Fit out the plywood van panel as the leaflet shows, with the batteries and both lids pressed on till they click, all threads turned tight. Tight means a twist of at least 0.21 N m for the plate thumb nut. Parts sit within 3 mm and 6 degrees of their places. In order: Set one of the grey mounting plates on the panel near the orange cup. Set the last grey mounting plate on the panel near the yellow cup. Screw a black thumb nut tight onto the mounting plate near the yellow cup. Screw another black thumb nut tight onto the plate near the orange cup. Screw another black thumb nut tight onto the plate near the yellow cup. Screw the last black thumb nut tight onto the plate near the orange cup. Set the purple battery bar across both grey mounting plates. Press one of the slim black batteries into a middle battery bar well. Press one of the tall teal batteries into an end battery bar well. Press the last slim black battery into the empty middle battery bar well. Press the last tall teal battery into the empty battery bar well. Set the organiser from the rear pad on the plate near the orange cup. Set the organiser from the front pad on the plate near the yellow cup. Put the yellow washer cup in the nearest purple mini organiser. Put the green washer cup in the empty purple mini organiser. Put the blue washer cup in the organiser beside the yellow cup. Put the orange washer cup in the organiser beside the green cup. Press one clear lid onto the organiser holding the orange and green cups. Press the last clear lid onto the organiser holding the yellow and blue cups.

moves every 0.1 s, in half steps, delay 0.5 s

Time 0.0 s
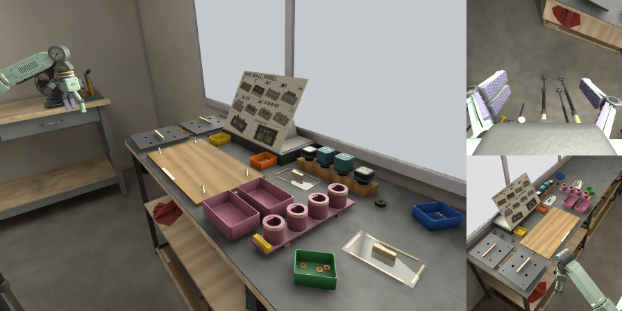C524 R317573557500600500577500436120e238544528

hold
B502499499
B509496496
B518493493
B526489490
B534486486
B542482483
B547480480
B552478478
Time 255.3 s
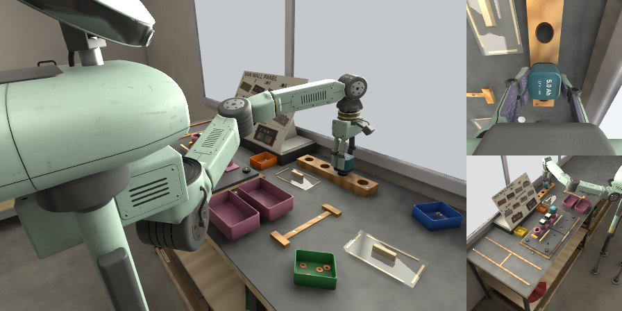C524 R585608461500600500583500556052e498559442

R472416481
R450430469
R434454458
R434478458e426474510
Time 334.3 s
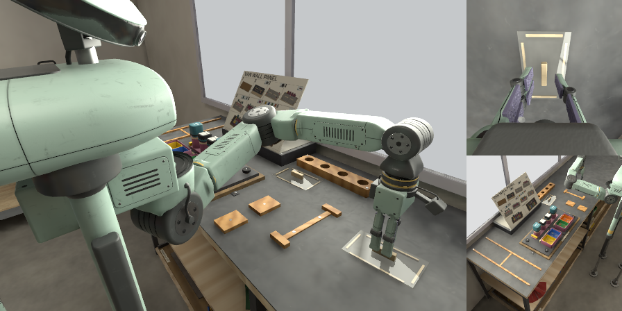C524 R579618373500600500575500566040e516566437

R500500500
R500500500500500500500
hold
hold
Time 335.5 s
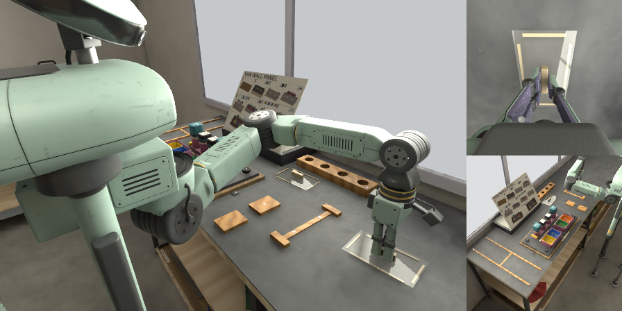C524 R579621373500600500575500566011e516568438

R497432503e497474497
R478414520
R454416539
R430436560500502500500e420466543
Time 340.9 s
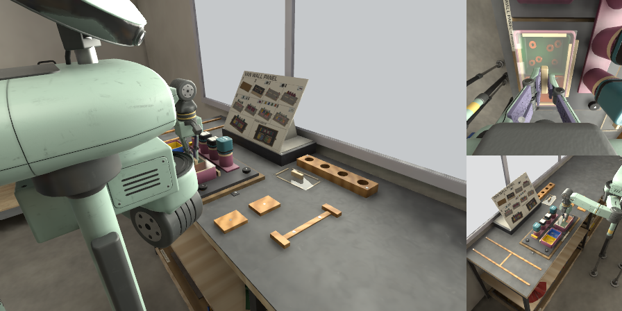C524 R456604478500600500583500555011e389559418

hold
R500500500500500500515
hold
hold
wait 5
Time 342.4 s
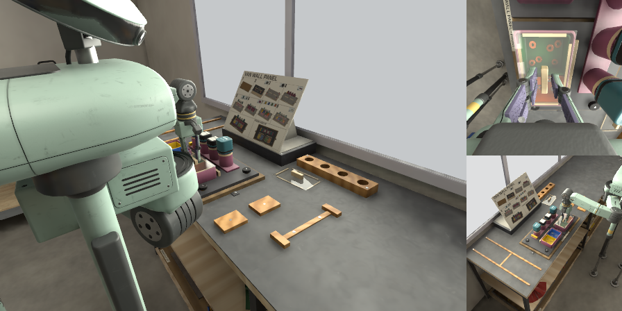C524 R456602478500600500584500555027e390558418

R624506469500496500500e570502566
R623516473500496500500e577510569
R627530481e585502562
R624536486499496498500
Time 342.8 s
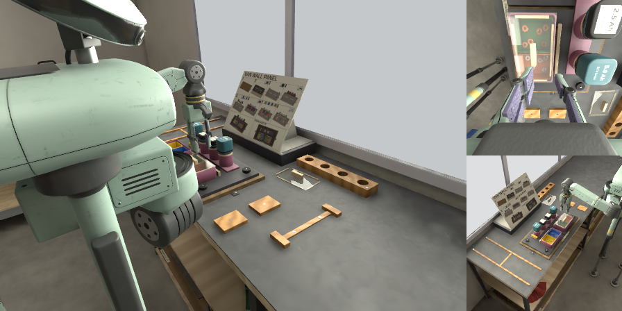C524 R472588472500600500583500556040e399549424

R621540492
R623544498501498497500
R618544506501496497500
R615542510
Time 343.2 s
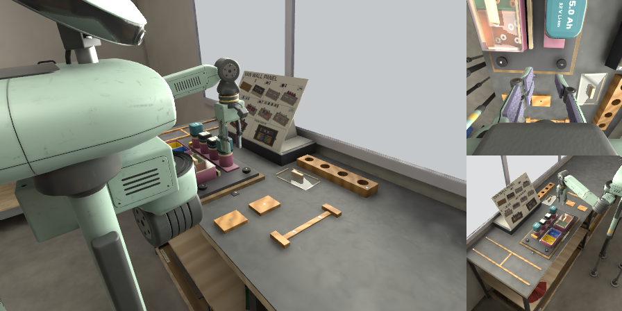C524 R503593466499600500581501558040e416548438

R603540512502498499500
R589534514502498499500
R568528512
R544522512501498497500
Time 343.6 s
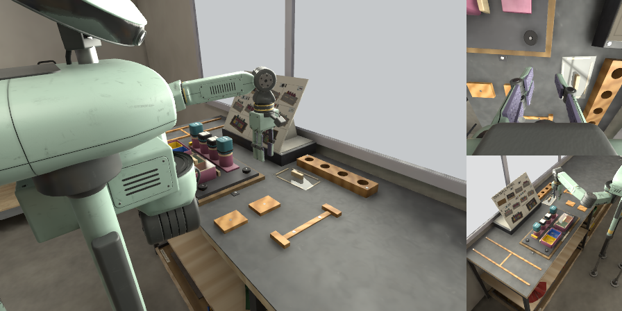C524 R526601466499600500580501560040e438549449

R522512510
R508504503
hold
hold
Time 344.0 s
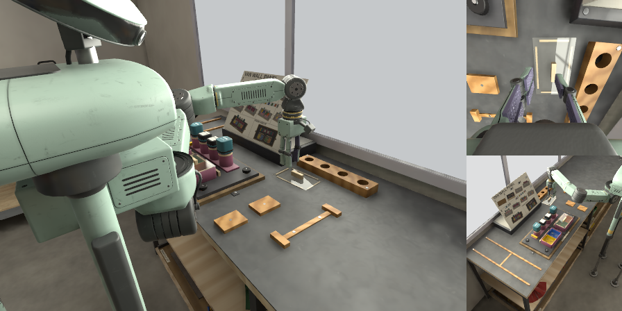C524 R546608469499600499579501561040e457553453

R499526503
R497550503
R497556503
R500544500
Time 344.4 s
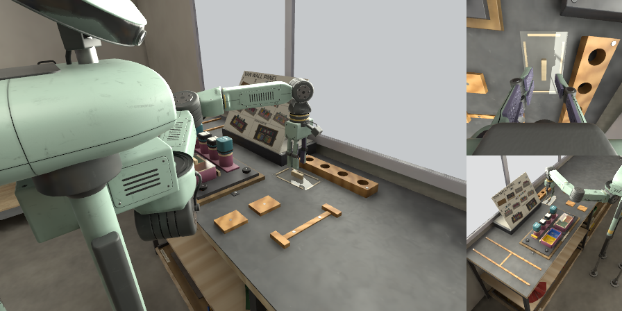C524 R549610470500600500579500562040e460554453

R499526498
hold
hold
R500498500500500500460
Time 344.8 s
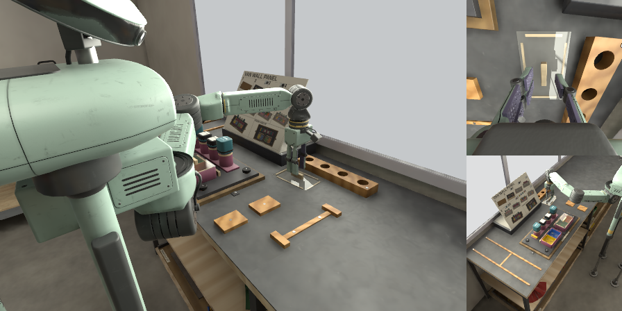C524 R548618470500600500579500562040e459558455

hold
hold
hold
hold
hold
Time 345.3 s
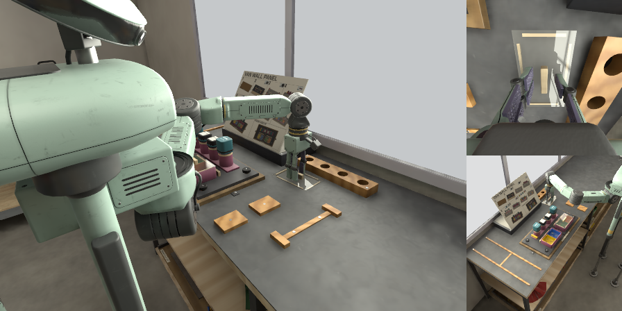C524 R548621470500600500579500562040e459559455

hold
hold
hold
hold
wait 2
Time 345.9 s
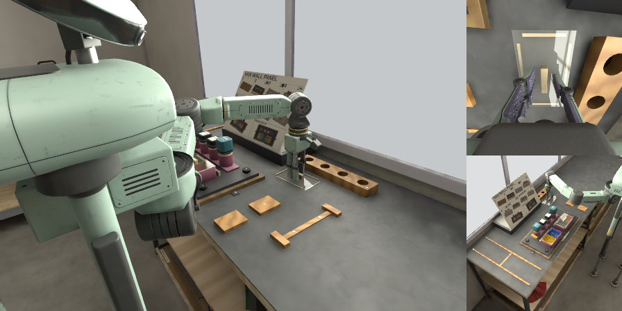C524 R548621470500600500579500562025e459559455

hold
hold
hold
hold
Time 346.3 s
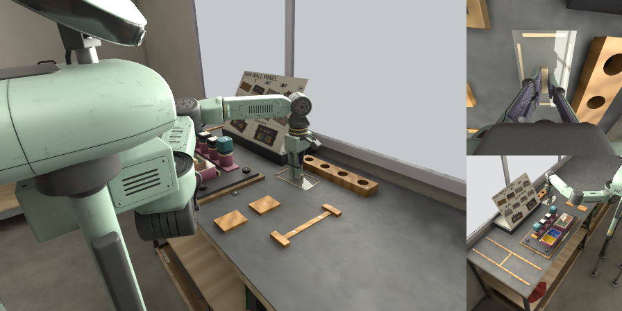C524 R548621470500600500579500562012e459559455

R500468500
R498430501
R483402505
R464394507
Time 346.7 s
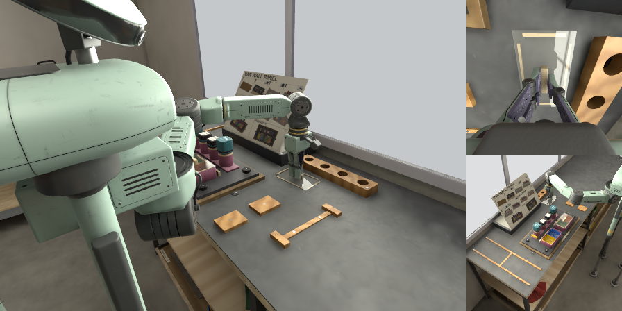C524 R548621470500600500579500562011e459559455

R440394513500502500500
R420402517
R407414522498502501500
R400424525499502503500
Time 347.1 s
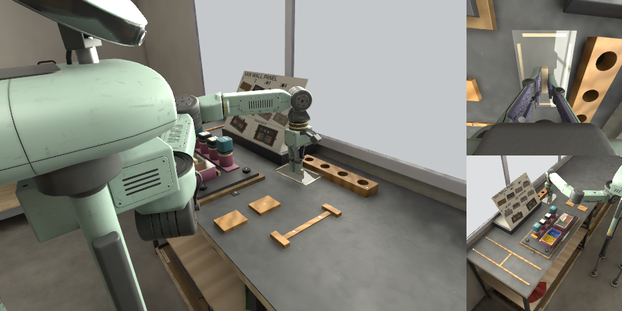C524 R548611470500600500579500562011e458553453

R391432529499502503500e429496482
R390446532e431512486
R385468541500502500500
R377486544501504502500
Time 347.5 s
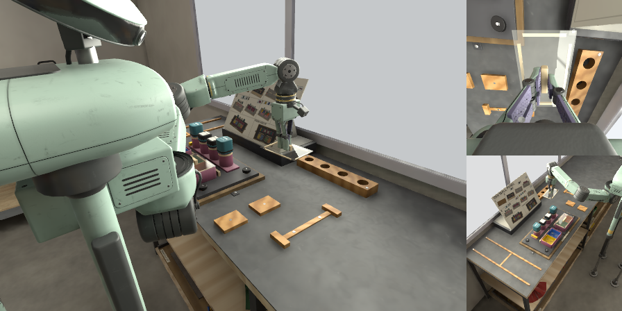C524 R533589473501600501579499561011e446545448

R376498546
R380502549499502503500e436504468
R381508553498502501500e443504468
R380510556500502500500
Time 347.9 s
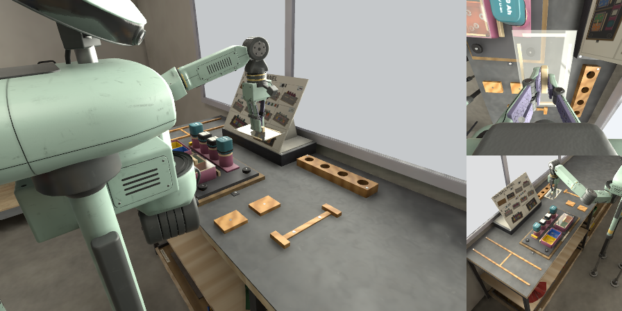C524 R510575479501600500580499560011e429545444

R385512558501502502500
R386514559501502502500
R390522562e477508486
R392534563501502502500e483510490
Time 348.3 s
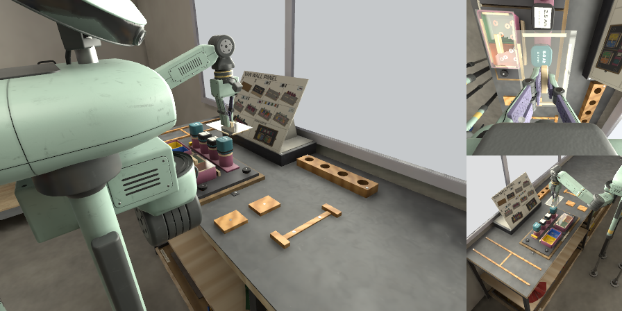C524 R483574489500600500581500558011e415547437

R404552561
R417570555503502501500
R428574550
R444566541
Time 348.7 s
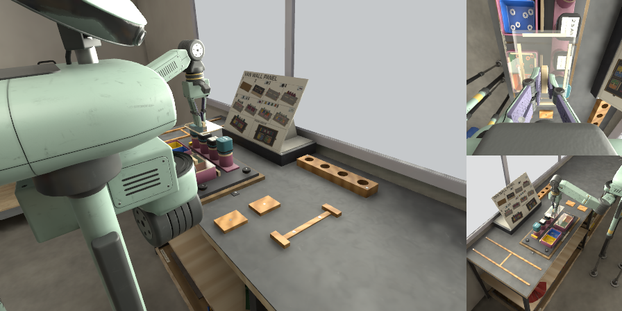C524 R454578503501600499582500557011e408550434

R460554533501502502500
R475544522
R489524511
hold
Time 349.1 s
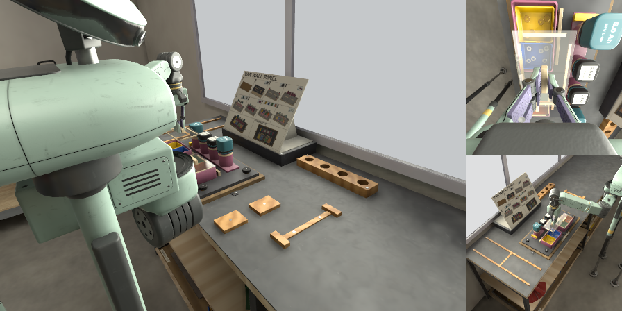C524 R436590514501600499583500556011e405557434

hold
hold
hold
R500504500
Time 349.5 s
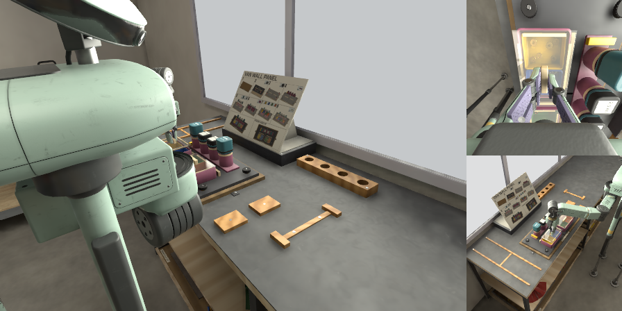C524 R428601520500600499584500555011e405562436

R500508500
R500510500
R502512499
R502512499
R500510500
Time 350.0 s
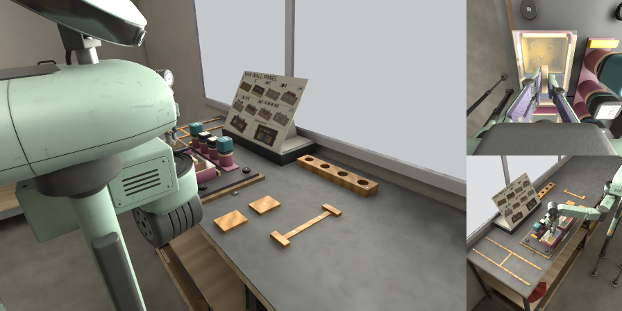C524 R428601520500600500584500555011e405562436

R500510500
R500512500
R500518500
R500522500
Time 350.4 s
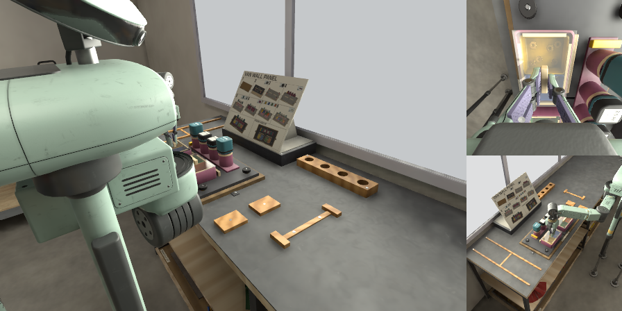C524 R428604520500600500584500555011e404563435

R499528503
R499532503
R500536500
R500540500
R501504502
hold
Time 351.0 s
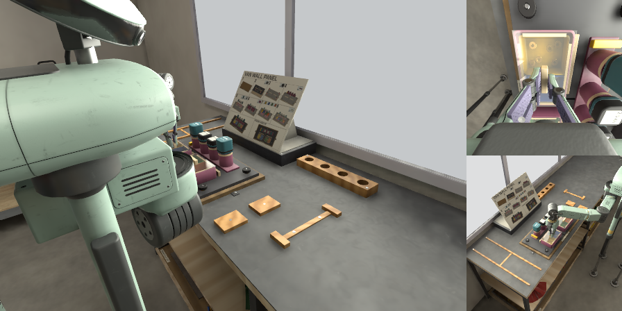C524 R428604520500600500584500555011e404564435

hold
hold
hold
hold
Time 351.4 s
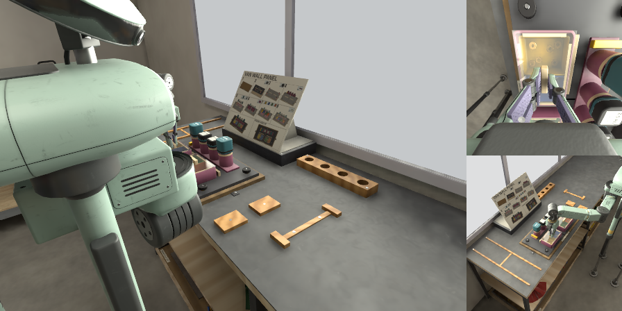C524 R428604520500600500584500555011e404564435

R500500500500500500500
hold
hold
hold
R500500500500500500515
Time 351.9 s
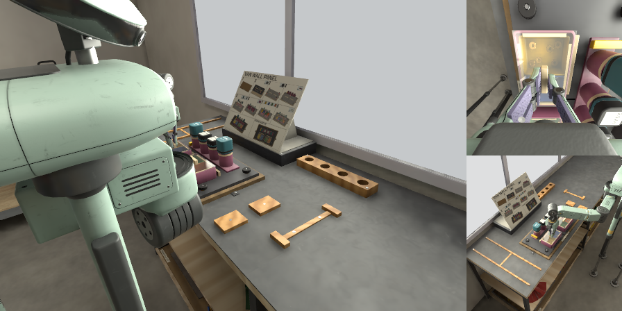C524 R428604520500600500584500555011e404564435

hold
hold
hold
hold
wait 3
